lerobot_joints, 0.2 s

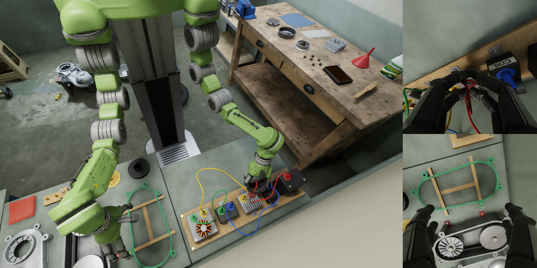R joints 13 23 57 39 119 154 117, 611 -301 160, 7 5 -100, 97 -23 6, 126, tips 18 -74 147, 18 74 147, -18 74 147, -18 -74 147. L joints 9 5 53 52 51 -109 -92, 642 212 58, 36 -23 -91, 53 85 0, 0, tips 18 7 145, 18 -6 146, -18 -7 144, -18 7 145. Torso joints 680. Base. Camera 763 -110 830, -50 24 -83, 40 92 3
{"right_j1.pos": 12.8, "right_j2.pos": 22.9, "right_j3.pos": 56.8, "right_j4.pos": 39.2, "right_j5.pos": 118.8, "right_j6.pos": 154.1, "right_j7.pos": 117.1, "right_grip.pos": 100, "right_thumb_x.pos": 18.4, "right_thumb_y.pos": -73.8, "right_thumb_z.pos": 146.7, "right_index_x.pos": 18.4, "right_index_y.pos": 73.7, "right_index_z.pos": 146.7, "right_middle_x.pos": -18.4, "right_middle_y.pos": 73.7, "right_middle_z.pos": 146.7, "right_ring_x.pos": -18.4, "right_ring_y.pos": -73.7, "right_ring_z.pos": 146.7, "left_j1.pos": 8.7, "left_j2.pos": 4.6, "left_j3.pos": 53.0, "left_j4.pos": 52.0, "left_j5.pos": 51.4, "left_j6.pos": -109.3, "left_j7.pos": -92.4, "left_grip.pos": 0, "left_thumb_x.pos": 18.4, "left_thumb_y.pos": 6.5, "left_thumb_z.pos": 145.0, "left_index_x.pos": 18.4, "left_index_y.pos": -6.0, "left_index_z.pos": 146.1, "left_middle_x.pos": -18.4, "left_middle_y.pos": -7.4, "left_middle_z.pos": 143.9, "left_ring_x.pos": -18.4, "left_ring_y.pos": 6.8, "left_ring_z.pos": 144.9, "t1.pos": 680.1, "forward.pos": 0.0, "left.pos": 0.0, "turn_left.pos": 0.0}

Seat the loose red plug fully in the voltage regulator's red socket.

{"right_j1.pos": 12.8, "right_j2.pos": 22.9, "right_j3.pos": 56.7, "right_j4.pos": 39.2, "right_j5.pos": 118.8, "right_j6.pos": 154.1, "right_j7.pos": 117.2, "right_grip.pos": 100, "right_thumb_x.pos": 18.4, "right_thumb_y.pos": -73.8, "right_thumb_z.pos": 146.7, "right_index_x.pos": 18.4, "right_index_y.pos": 73.6, "right_index_z.pos": 146.7, "right_middle_x.pos": -18.4, "right_middle_y.pos": 73.6, "right_middle_z.pos": 146.7, "right_ring_x.pos": -18.4, "right_ring_y.pos": -73.6, "right_ring_z.pos": 146.7, "left_j1.pos": 8.7, "left_j2.pos": 4.6, "left_j3.pos": 52.9, "left_j4.pos": 51.9, "left_j5.pos": 51.4, "left_j6.pos": -109.3, "left_j7.pos": -92.4, "left_grip.pos": 0, "left_thumb_x.pos": 18.4, "left_thumb_y.pos": 4.8, "left_thumb_z.pos": 144.1, "left_index_x.pos": 18.4, "left_index_y.pos": -3.4, "left_index_z.pos": 145.1, "left_middle_x.pos": -18.4, "left_middle_y.pos": -9.7, "left_middle_z.pos": 144.8, "left_ring_x.pos": -18.4, "left_ring_y.pos": 7.7, "left_ring_z.pos": 144.7, "t1.pos": 680.1, "forward.pos": 0.0, "left.pos": 0.0, "turn_left.pos": 0.0}
